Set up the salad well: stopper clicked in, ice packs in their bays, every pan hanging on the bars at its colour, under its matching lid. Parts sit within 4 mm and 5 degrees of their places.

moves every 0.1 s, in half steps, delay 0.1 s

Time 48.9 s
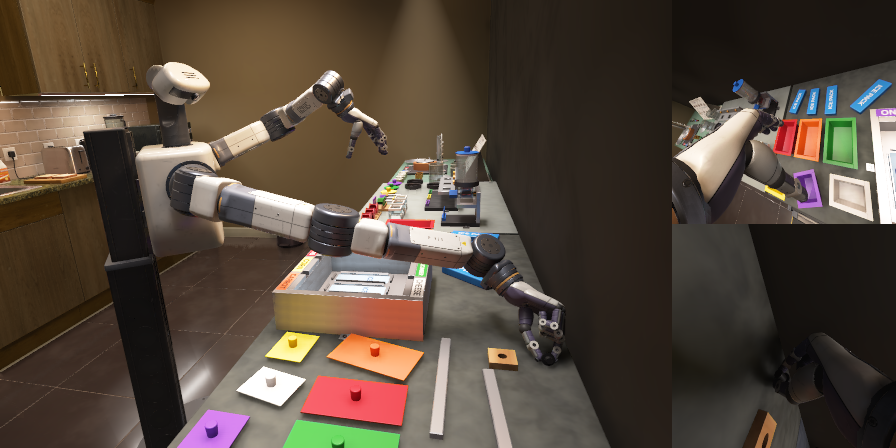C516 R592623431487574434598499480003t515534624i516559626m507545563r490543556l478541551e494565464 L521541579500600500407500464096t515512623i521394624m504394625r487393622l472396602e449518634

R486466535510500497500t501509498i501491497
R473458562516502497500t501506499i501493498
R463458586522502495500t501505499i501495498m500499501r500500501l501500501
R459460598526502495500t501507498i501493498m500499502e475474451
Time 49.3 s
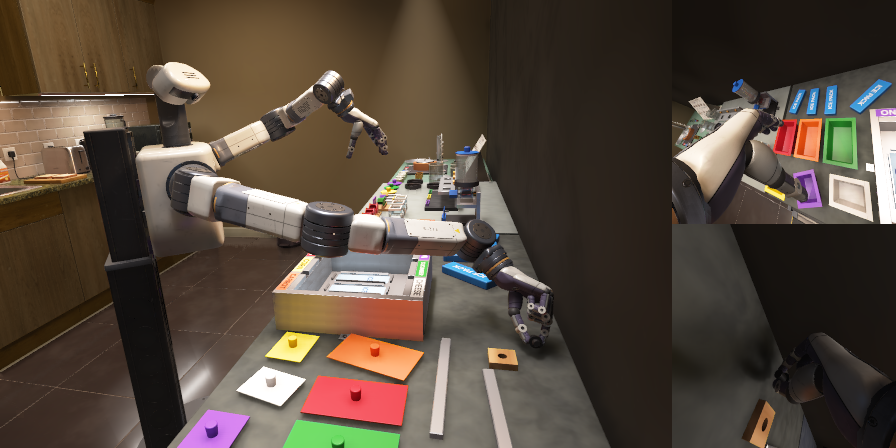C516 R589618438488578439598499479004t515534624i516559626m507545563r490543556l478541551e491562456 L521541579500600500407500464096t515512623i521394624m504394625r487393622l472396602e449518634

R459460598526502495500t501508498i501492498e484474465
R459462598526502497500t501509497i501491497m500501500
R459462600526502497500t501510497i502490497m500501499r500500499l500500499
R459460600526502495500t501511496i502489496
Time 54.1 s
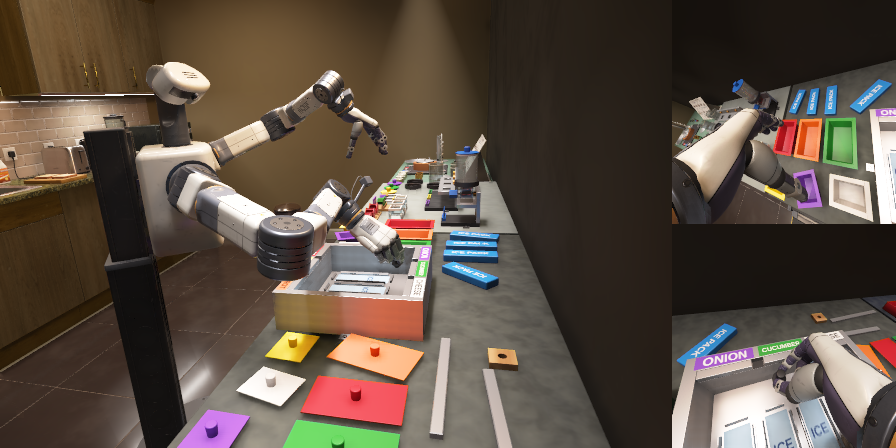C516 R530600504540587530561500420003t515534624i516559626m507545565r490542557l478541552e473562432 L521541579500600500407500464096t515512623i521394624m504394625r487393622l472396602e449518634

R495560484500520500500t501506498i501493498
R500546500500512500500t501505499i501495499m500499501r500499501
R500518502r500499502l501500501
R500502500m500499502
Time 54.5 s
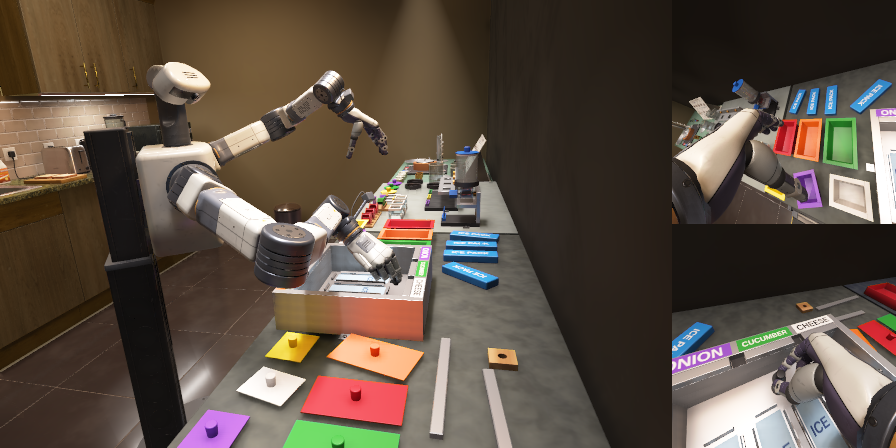C516 R529609501543587525550500414004t515533624i516559626m507545564r490543557l478541552e472566432 L521541579500600500407500464096t515512623i521394624m504394625r487393622l472396602e449518634

Rl501499502
hold
R500510500498500500500
R500528500492500502500
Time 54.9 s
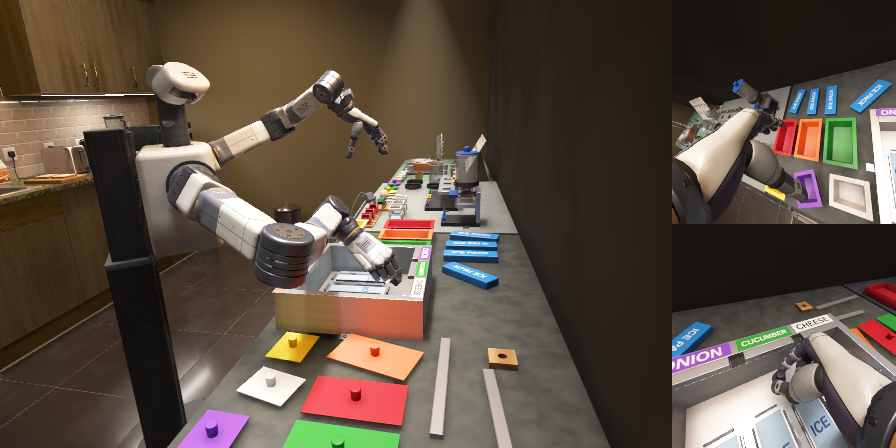C516 R529609501543587525550500413003t515533624i516559626m507544566r490542559l479540554e472566432 L521541579500600500407500464096t515512623i521394624m504394625r487393622l472396602e449518634

R500540500490500505500
R500542500492500504500
R500534500
R500524500
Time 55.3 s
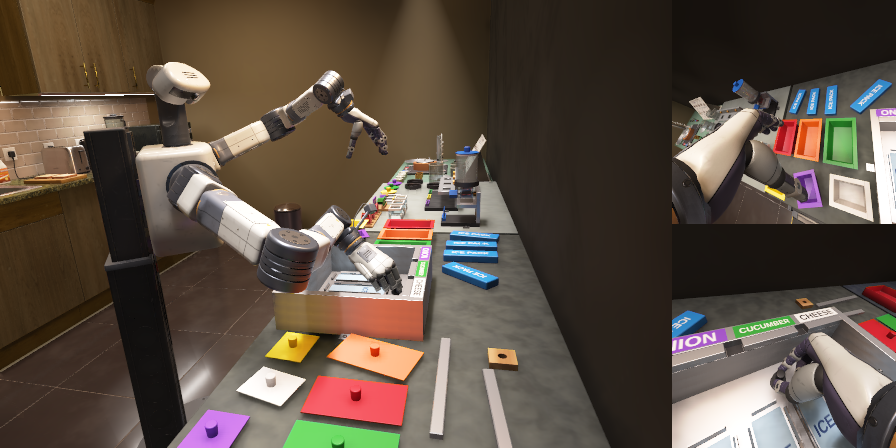C516 R529617500541589520550496413003t515533625i516559626m507544566r490542559l479540554e473569434 L521541579500600500407500464096t515512623i521394624m504394625r487393622l472396602e449518634

R500514500
hold
hold
R500506500t501509497i501492497m500500501r500500501
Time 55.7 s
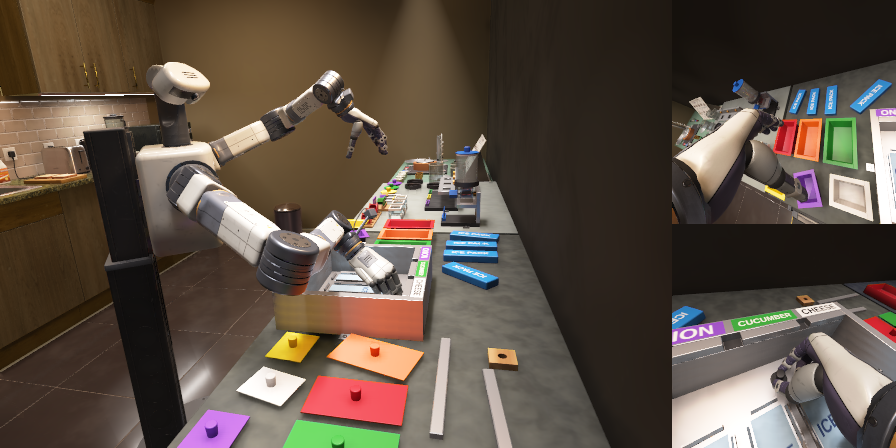C516 R529619500541589520550496413003t515533625i516559626m507544566r490542559l479540554e473570435 L521541579500600500407500464096t515512623i521394624m504394625r487393622l472396602e449518634

R500510500t502517494i503483493
R500516500t503527488i505474487m499500500r500500499l500500499e502498500
R500520498t504535483i506467482m500501498l500501498
R500522500t504538480i507464479r500501497
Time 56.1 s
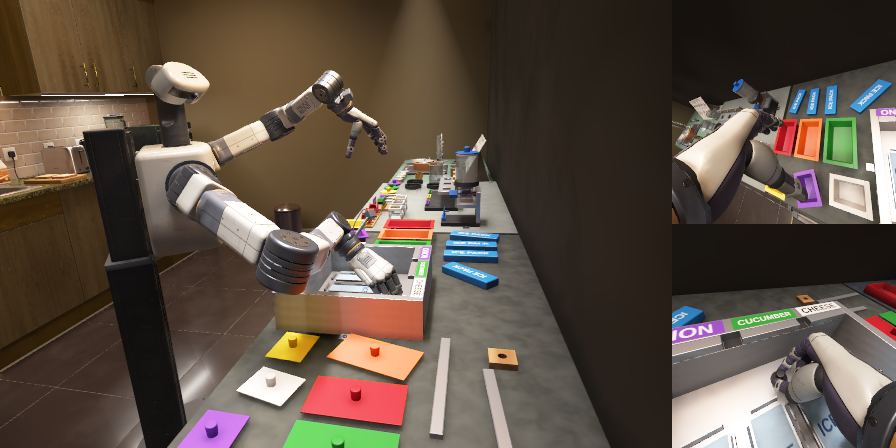C516 R529620500542589520550496413002t516534624i517558625m507544567r490542559l479540554e473570435 L520540579500600500407500464096t515512623i521394624m504394625r487393622l472396602e449518634

R500524500t504537481m500500497
Ri507463478m500500498l500501499
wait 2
R502516500
R502508500
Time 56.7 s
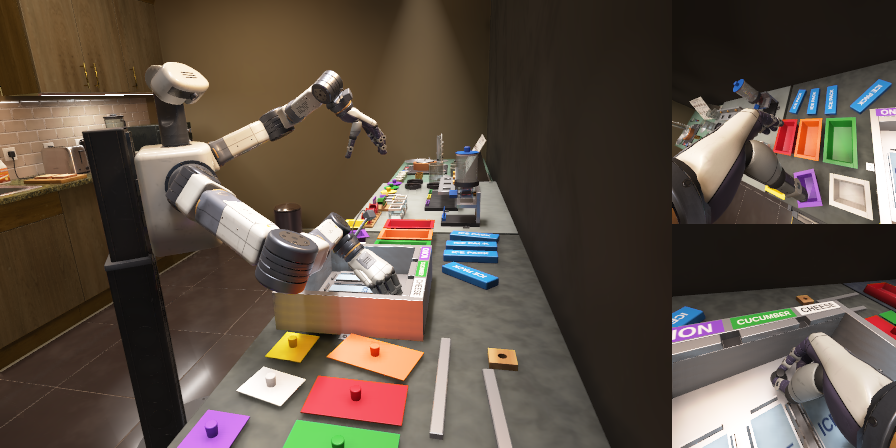C516 R529620500543588520550495413001t517535624i517558625m507545563r490543557l478542551e473570435 L520540579500600500407500464096t515512623i521394624m504394625r487393622l472396602e449518634

R502500500
R502494500
R500494500
R500494500t503531486i506469484m500500499r500501499l500500499
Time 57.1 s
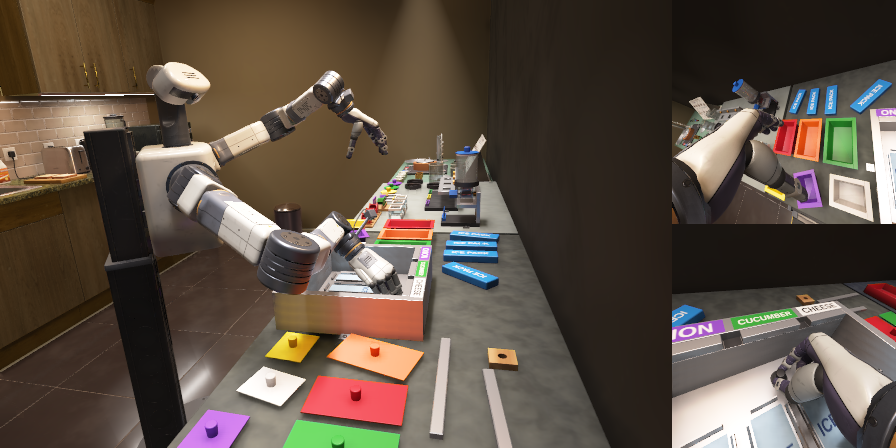C516 R529620500541589520550496413001t516535624i516558625m507545563r490543557l478542551e474570435 L521541579500600500407500464096t515512623i521394624m504394625r487393622l472396602e449518634

Rt503530486
Rt504534483i507466481
Rt505537480i508463478
Rt503520492i504480491
R500494498t500499500i500500501
R500492498t500498500i499502500
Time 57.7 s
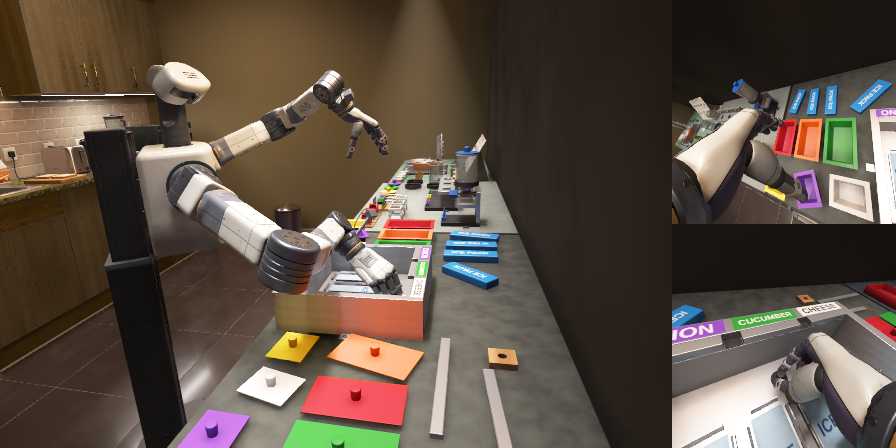C516 R529620500541589520550496413001t516535624i517558625m507545562r490544556l478542551e474570435 L521541579500600500407500464096t515512623i521394624m504394625r487393622l472396602e449518634

Rt499496500i497504500
Rt500494500i498508499m500500502r500499502l500499501
Rt500494500m500500504r500499503l500499503
Rt500497500i499504499m500497506r500498507l501497505
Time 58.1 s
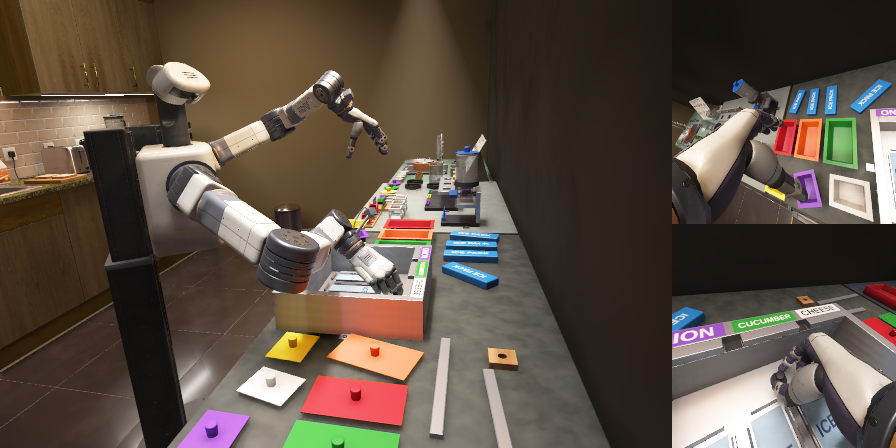C516 R529618500541589520550496413009t515530624i516562626m507545563r490543556l478542551e474569434 L521541579500600500407500464096t515512623i521394624m504394625r487393622l472396602e449518634

Ri500501500m500499507r500499504l501498506
Rm500500503r500497504l501500502
R500486500m500500502r500498504l500500502
R500458500m499499503l500500502
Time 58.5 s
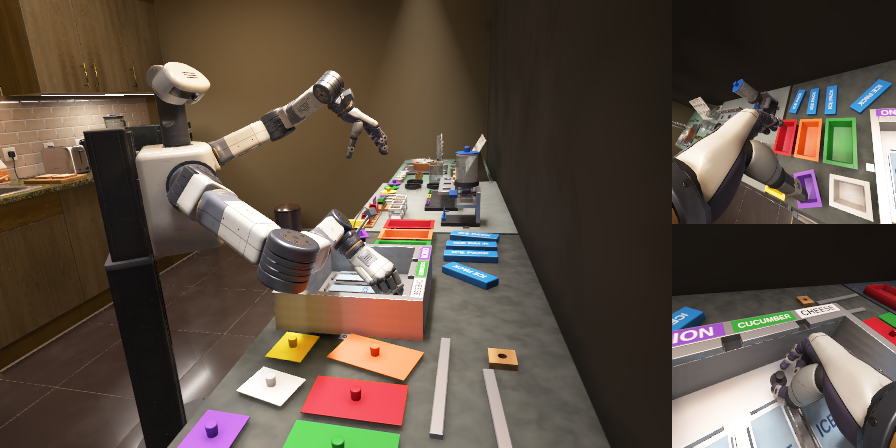C516 R529619500541589520550496413013t515527624i515567625m507543570r490541562l478539556e474569434 L521541579500600500407500464096t515512623i521394624m504394625r487393622l472396602e449518634

R500434500498496500500m499500505l501499503
R500426500498490502500m500501503r500501501l501500502
R502434502496482504500
R506452502494474506500m500501501
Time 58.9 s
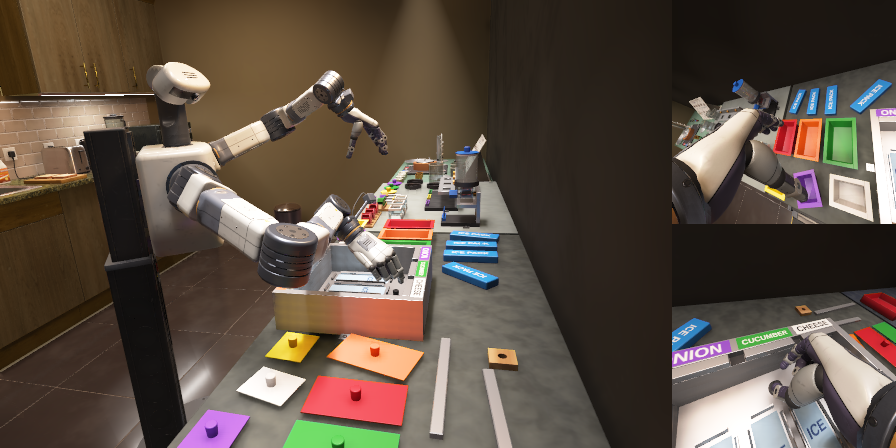C516 R529609500540589520551496414013t515527624i515567625m506543573r490540565l479539559e474565433 L521541579500600500407500464096t515512623i521394624m504394625r487393622l472396602e449518634

R508466500492468508500
R506472500490466509500
R506474502490464509500
R506472502492464508500
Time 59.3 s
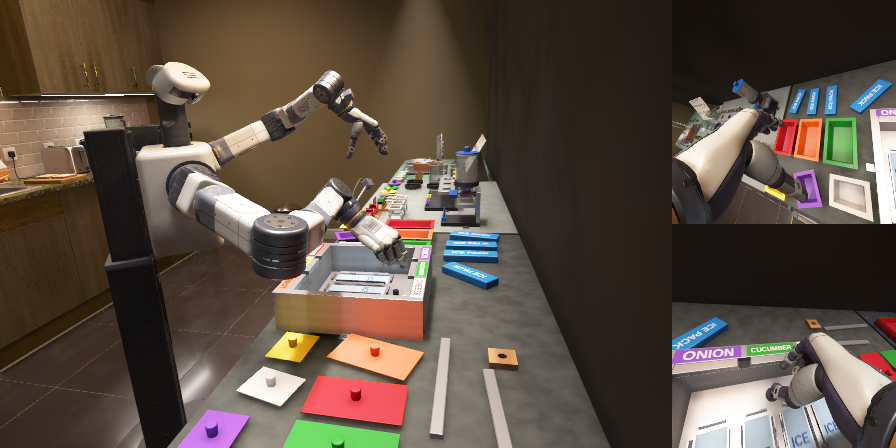C516 R530599500530593523570495428014t515527624i515567625m506544574r490540566l479539559e471560429 L521541579500600500407500464096t515512623i521394624m504394625r487393622l472396602e449518634

R508472502492464508500
R506474500492466508500
R506474500492466508500
R506472502492464508500
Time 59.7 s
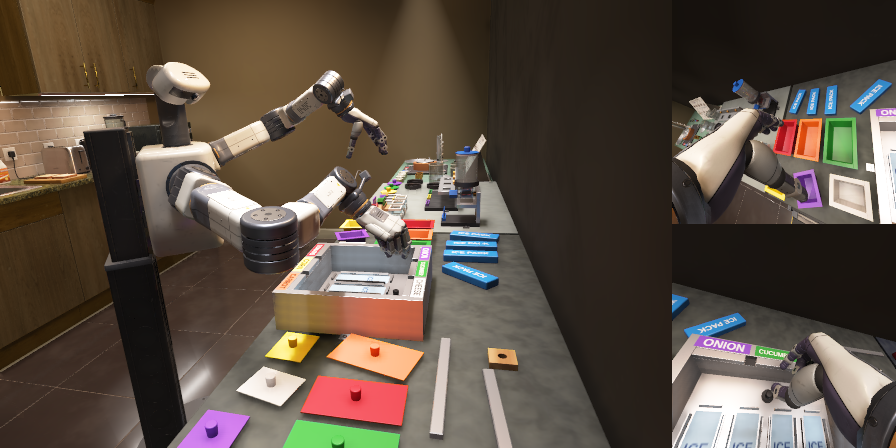C516 R531593501518596523586496449014t515527624i515567625m506544574r490540566l479539559e468556426 L521541579500600500407500464096t515512623i521394624m504394625r487393622l472396602e449518634

R508472502490464507500
R506472502488464503500
R504474504488466503500e498482496
R504474504488466501500e498488498
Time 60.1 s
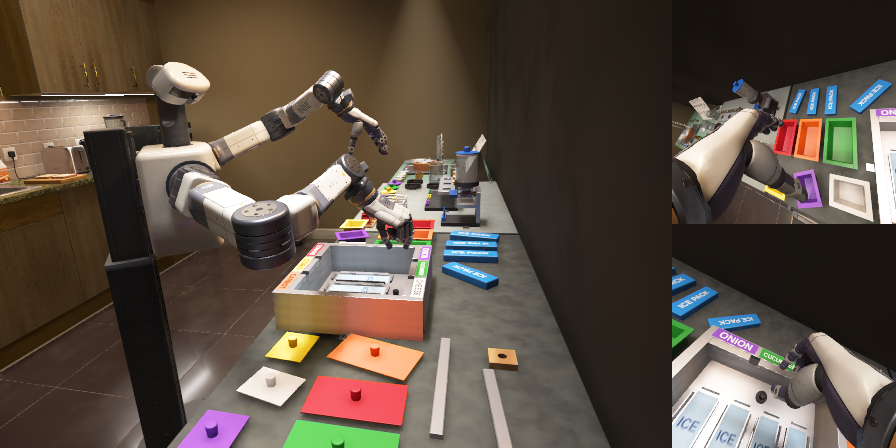C516 R532587501508598520596497473014t515527624i515567625m506544574r490540566l479539559e466553424 L521541579500600500407500464096t515512623i521394624m504394625r487393622l472396602e449518634

R506472504488466501500e500490498
R506476502488466501500e500496500
R506474502488464501500e500494498
R504474502488464501500
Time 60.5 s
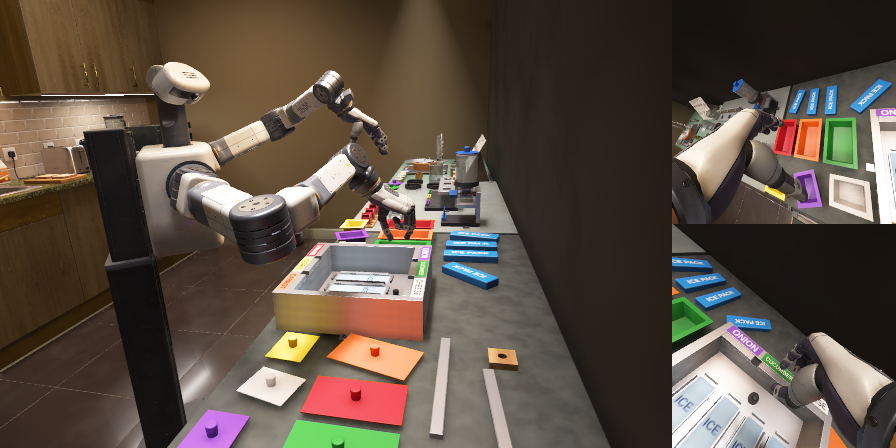C516 R533582501504599512600497498014t515527624i515567625m506544574r490540566l479539559e466551424 L521541579500600500407500464096t515512623i521394624m504394625r487393622l472396602e449518634

R504472504488466501500
R504472504488466501500
R504478504490468501500
R504482502492476500500
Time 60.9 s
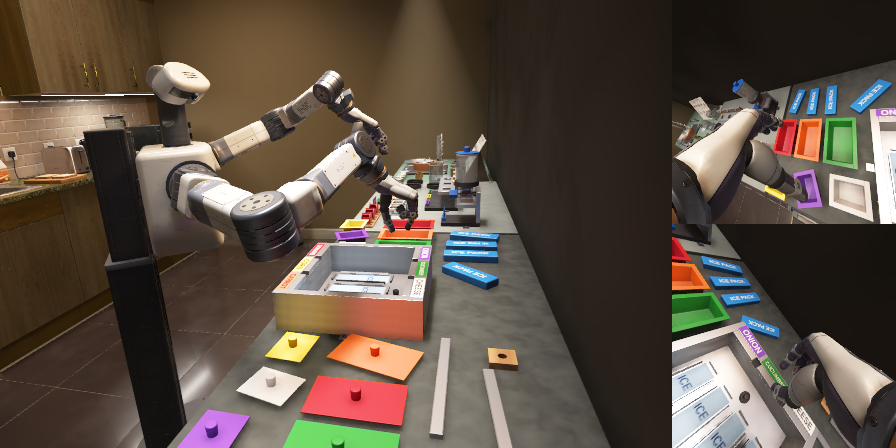C516 R534576502501600504597498524014t515527624i515567625m506544574r490540566l479539559e467550425 L521541579500600500407500464096t515512623i521394624m504394625r487393622l472396602e449518634

R502488502496486500500
R500496500498494500500
hold
hold
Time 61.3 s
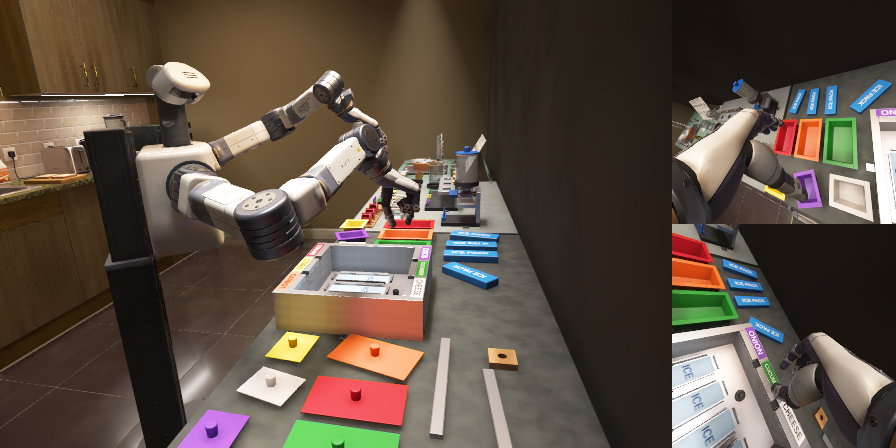C516 R534573502500600500594500535014t515527624i515567625m506544574r490540566l479539559e468550426 L521541579500600500407500464096t515512623i521394624m504394625r487393622l472396602e449518634

R500500500
hold
Li499500500m500507500r500502500
Li497500500m500533494r500520501l501508504
Li495500500m501555473r501552487l503537506
Li495500500m502551457r502562457l507561486
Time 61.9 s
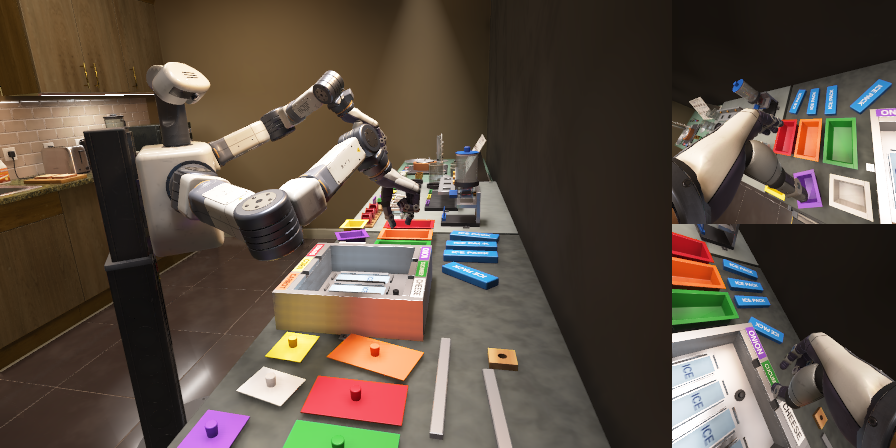C516 R534573502500600500593500536014t515527624i515567625m506544574r490540566l479539559e468550426 L521541579500600500407500464096t515512623i521394624m504398625r488395622l472396602e449518634

Lm502528460r502542447l506554460
Lr502515460l505527455
Lm500502492r501502487l501504473
Lm500501495r500500498l500500491
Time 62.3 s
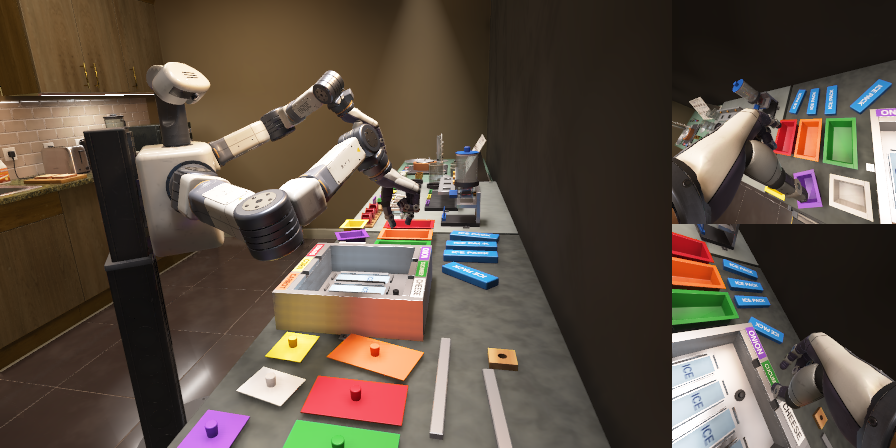C516 R534573502500600500593500536014t515527624i515567625m506544574r490540566l479539559e468550426 L521541579500600500407500464072t515512623i515395624m506455582r489460576l479461579e449518634

Lr500500498
Lr500499497l500500498 B501501498
Lr500500498 B502502492
Lr500500498l500500498 B504505484
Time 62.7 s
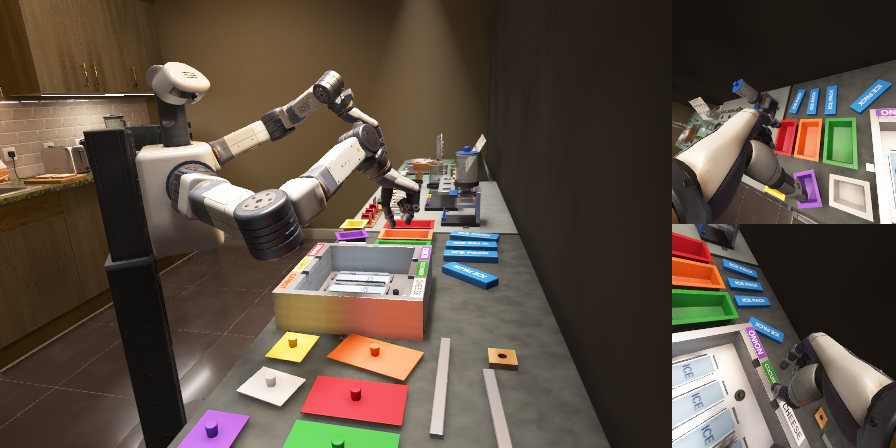C516 R534573502500600500594500535014t515527624i515567625m506544574r490540566l479539559e468550426 L521541579500600500407500464072t515512623i515395624m506457575r490460568l479462562e449518634

Lr500500499l500500498 B505508476
B507510469
B509513461
B510516455
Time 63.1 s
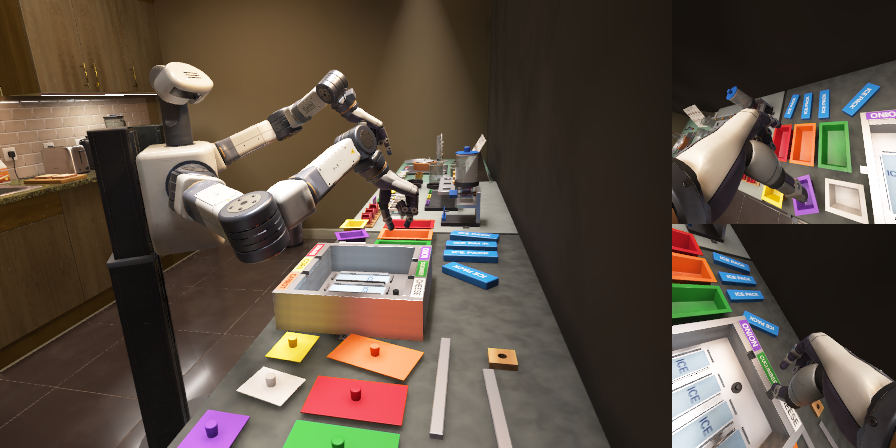C516 R532573495501600500596499529014t515527624i515567625m506544574r490540566l479539559e461550424 L524541573500600500404500471072t515512623i515395624m506457575r490460566l478461560e456518632

B511519448
B512522442
B512525437
B512528433
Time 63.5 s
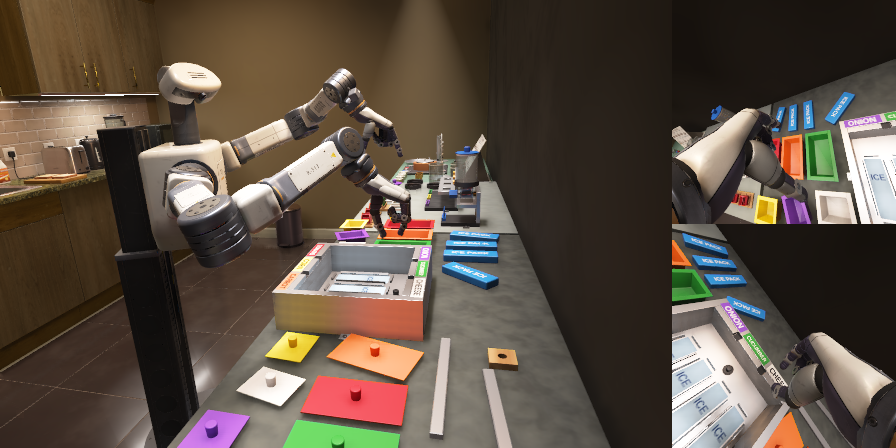C516 R525573481501600500599499514014t515527624i515567625m506544574r490540566l479539559e444550422 L530541559500600500401500486072t515512623i515395624m506457575r490460566l478461560e472518629

B512531428
B510534424
B508536422
B507538419
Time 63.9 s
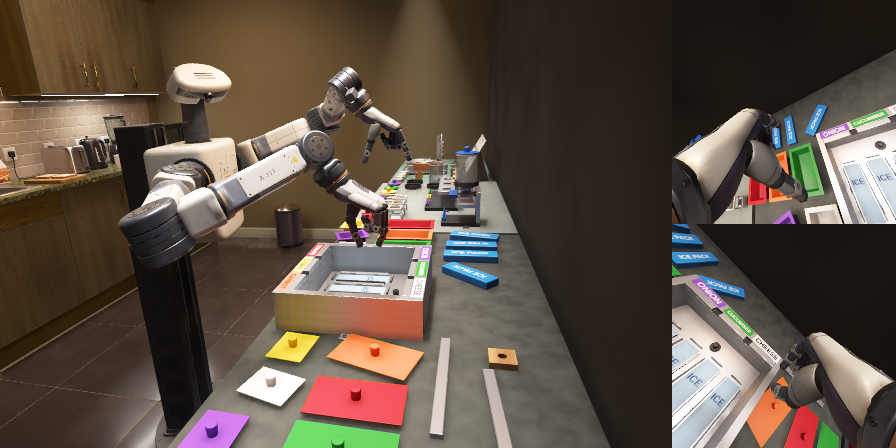C516 R510574466500600500600500492014t515527624i515567625m506544574r490540566l479539559e418550426 L532541542500600500400500508072t515512623i515395624m506457575r490460566l478461560e490518622

B505539418
B503539418
B500539420
B497538419
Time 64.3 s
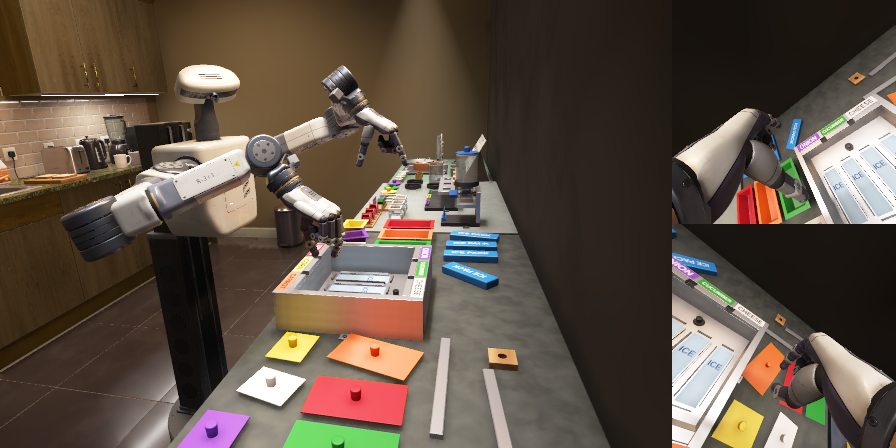C516 R486573455501600500595499467014t515527624i515567625m506544574r490540566l479539559e387550439 L525541523500600500405500532072t515512623i515395624m506457575r490460566l478461560e505518611

B495536421
B493535424
B492532428
B491529432
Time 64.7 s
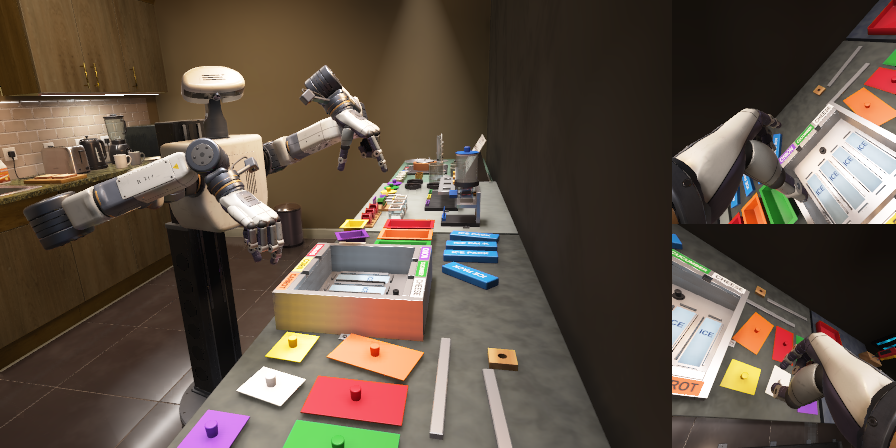C516 R456573452501600500584499445014t515527624i515567625m506544574r490540566l479539559e356549461 L511541509500600500416500554072t515512623i515395624m506457575r490460566l478461560e512518599

B490526435
B489523442
B489520447
B491517454
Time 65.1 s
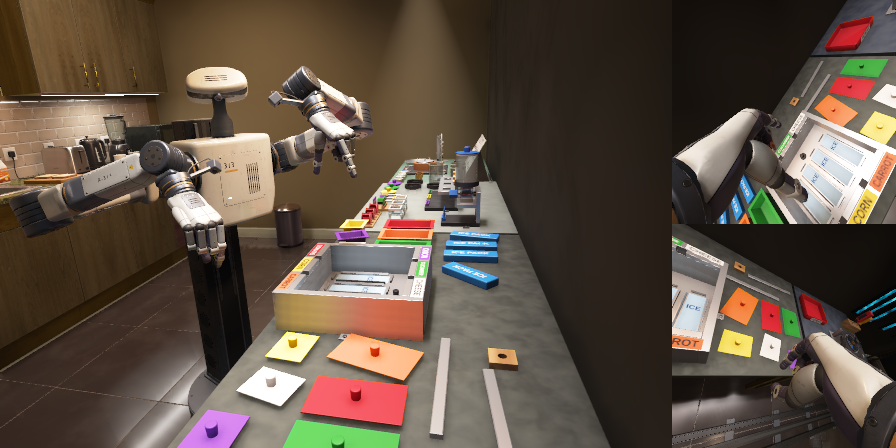C516 R429573456500600500571499430014t515527624i515567625m506544574r490540566l479539559e333550484 L494541500500600500429500570072t515512623i515395624m506457575r490460566l478461560e513518588

B492514460
B493511466
B494508474
B495505482
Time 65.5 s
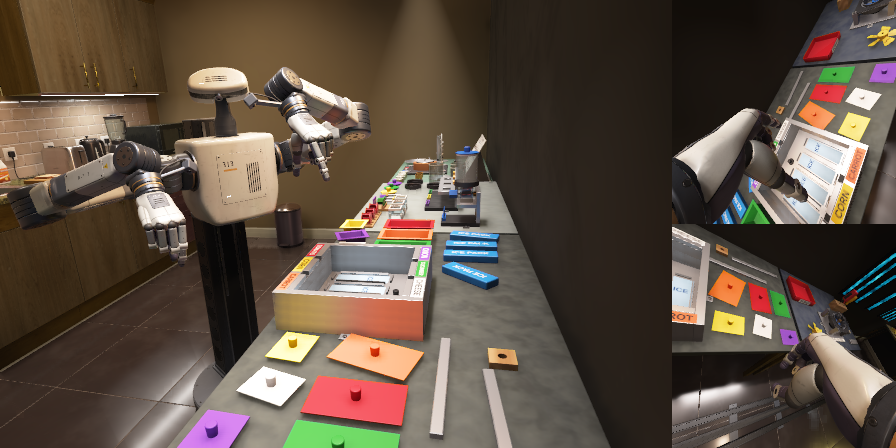C516 R412573460500600499562499421014t515527624i515567625m506544574r490540566l479539559e319550500 L481541496500600500438500578072t515512623i515395624m506457575r490460566l478461560e512518581

B498503490
hold
hold
hold
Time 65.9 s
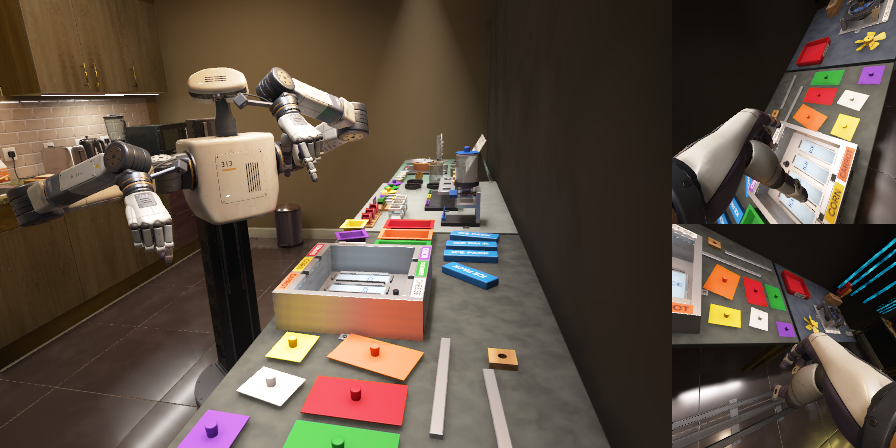C516 R406573462500600499559499419014t515527624i515567625m506544574r490540566l479539559e315549505 L477541495500600500441500581072t515512623i515395624m506457575r490460566l478461560e511518579

hold
hold
hold
hold
